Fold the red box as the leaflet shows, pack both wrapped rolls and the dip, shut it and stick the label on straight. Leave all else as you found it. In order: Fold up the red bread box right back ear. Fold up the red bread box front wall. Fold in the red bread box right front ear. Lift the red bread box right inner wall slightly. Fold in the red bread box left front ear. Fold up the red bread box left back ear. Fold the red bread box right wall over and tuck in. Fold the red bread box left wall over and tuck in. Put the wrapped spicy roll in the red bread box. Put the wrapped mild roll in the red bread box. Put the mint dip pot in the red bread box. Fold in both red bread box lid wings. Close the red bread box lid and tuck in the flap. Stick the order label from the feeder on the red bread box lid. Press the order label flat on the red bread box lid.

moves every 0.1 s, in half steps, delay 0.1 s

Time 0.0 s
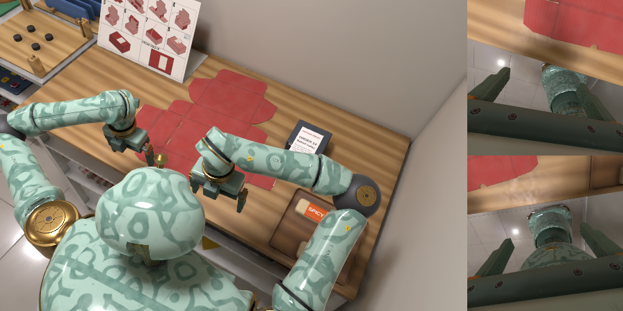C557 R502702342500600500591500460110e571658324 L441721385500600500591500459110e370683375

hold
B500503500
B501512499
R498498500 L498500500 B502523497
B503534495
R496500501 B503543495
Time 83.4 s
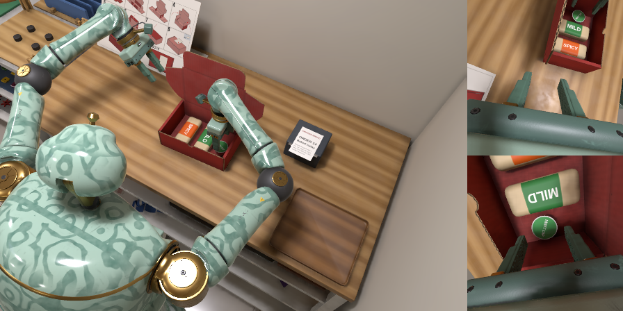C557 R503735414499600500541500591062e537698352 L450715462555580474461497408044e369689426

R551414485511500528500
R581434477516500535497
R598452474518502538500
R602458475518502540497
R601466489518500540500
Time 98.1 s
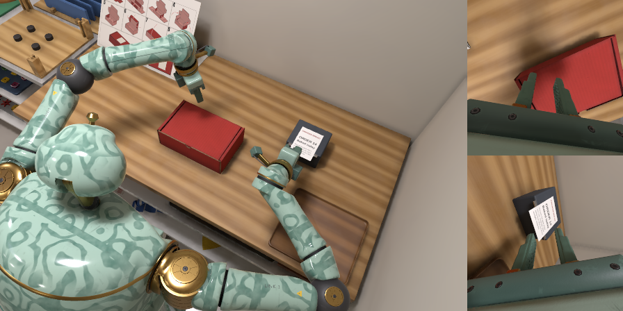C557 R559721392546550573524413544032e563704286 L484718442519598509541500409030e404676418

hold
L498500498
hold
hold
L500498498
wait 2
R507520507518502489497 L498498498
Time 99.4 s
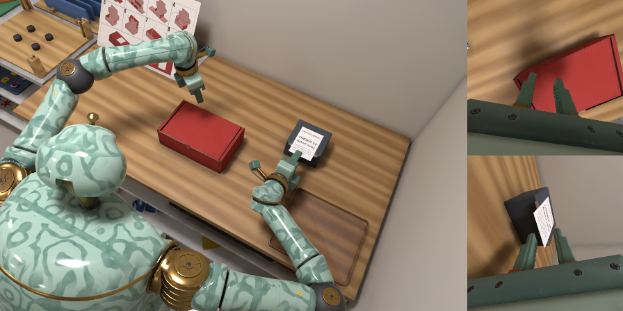C557 R563731396553521583510402518029e562711285 L484718441519598509541500409030e404676418

R518504527
R516502525500500500471
R509502516
hold
hold
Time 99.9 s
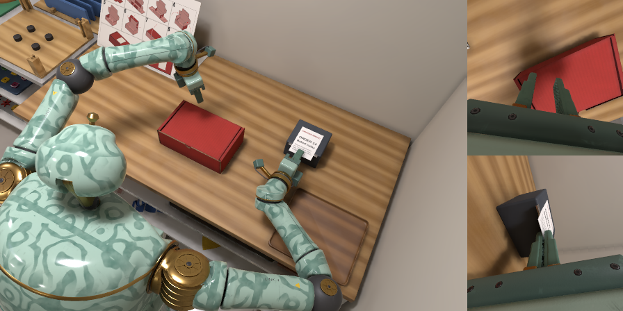C557 R566733402552515584507401513000e562714289 L484718441519598509541500409030e404676418

R500502500498502502500
R500488498488502508500
R495466495480500513500
R476434500478500512500
R450414506480500513500
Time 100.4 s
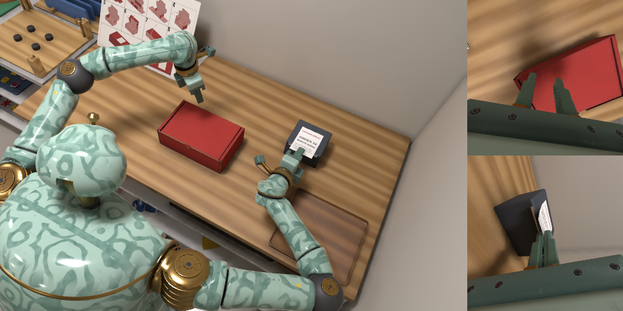C557 R566730402552523582511403520000e563711289 L484718441519598509541500409030e404676418

R425424511480500511500e504462562
R407444512480500511500
R396462513480500511500
R390472512480500511500
R388476511480500511500
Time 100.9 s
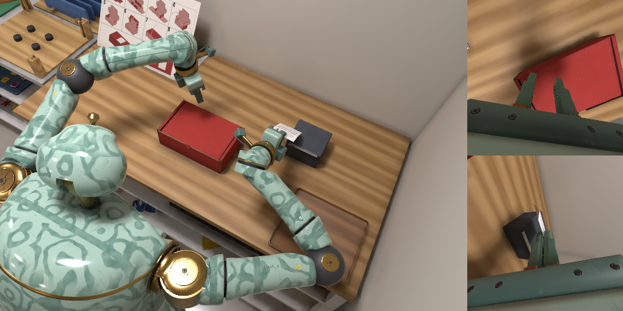C557 R546713405548543576521410538000e563702306 L484718441519598509541500409030e404676418

R388480511482500509500e462442601
R381492508497502504500
R375506505511502494500 L505500497
R373516506518500489500 L532508481500502500500
R376520511520498489500 L563518466500506500500
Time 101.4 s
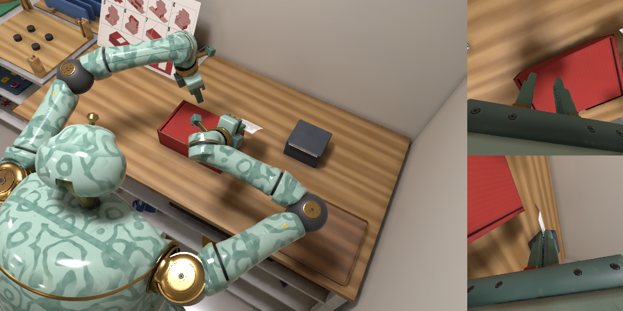C557 R515710407547550573524413544000e552690333 L485718441519598509541500409030e405676418

R382528524522500490500 L578520459502508500500
R395532535520500491500 L574518460502506500500
R430522527513498494500e428484554 L545512475
L516504491500502498500
hold
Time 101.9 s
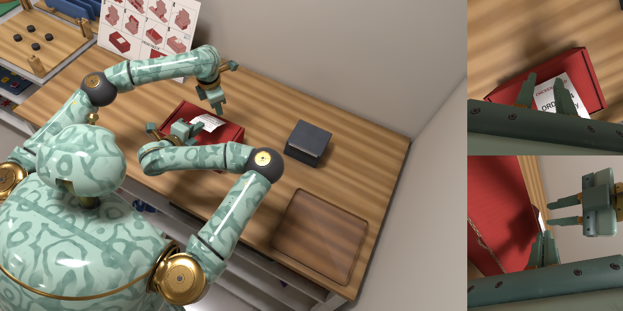C557 R487717413551532580515405529000e528682357 L501723433518598508536501407030e421680411

L500496498
R498502498
R497516495
R495530491498500502500 L498500498
R494536489493500503500 L491510492
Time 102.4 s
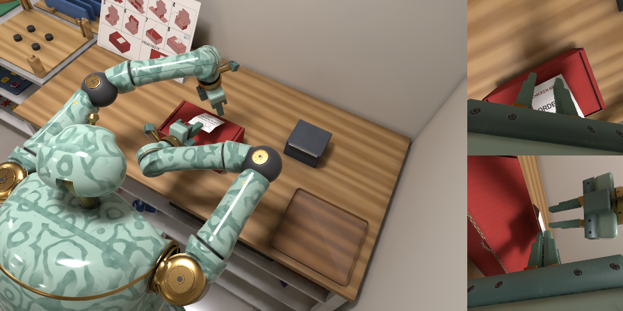C557 R487718413550532580515405528000e528682357 L501723432519598508536501407030e421680411

R494536489489500506500 L484522485
R493534491487500506500 L483532481e473502518
R495530493489500506500 L485538479
R497518495493500505500 L491538484
L495534491
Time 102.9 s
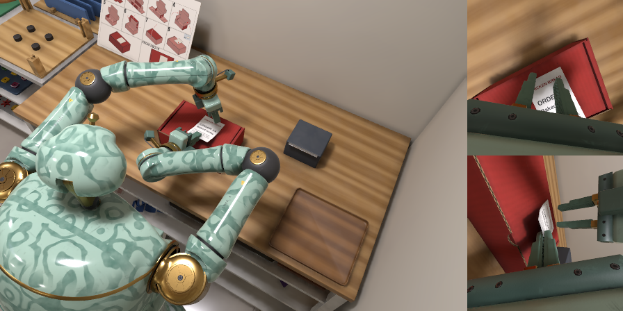C557 R485728411548541577519409537000e528686358 L498729429519598508536501407030e415681415

R500500498 L497520495
R500500498500500500514
hold
hold
hold
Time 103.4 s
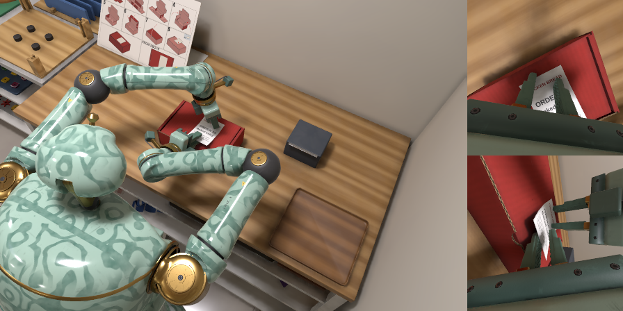C557 R486729410548543577520410538014e528687358 L498733427519598508536501407030e414682416

R496496497 L500504498
R489490480 L497496495
R486482461e478440496 L492486486
R521470451491500505500e518440465 L481486466
R564462448482502509540e581474429 L472496451
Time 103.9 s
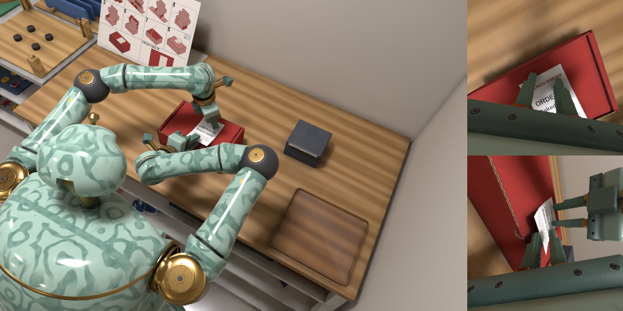C557 R484727406548543577520410538014e525681358 L497732426519598508536501407030e414681416

R591462453473502516540 L480512462
R599464458468502519526 L491520482
R601466467466500519500 L497514493
R604468473466500519500 L497506495
R607472480466502519500 L497496493
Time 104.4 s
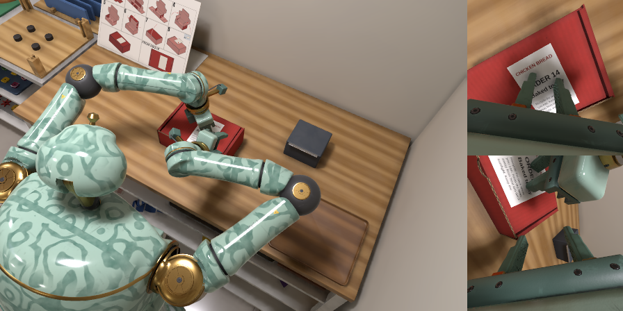C557 R506717395541566563531425558060e550681333 L493733419520598509536501407030e409680418

R598474482469502517500 L492486488
R561482488482500511500 L481484468
R519492493 L472496451
L478512462
L489522482
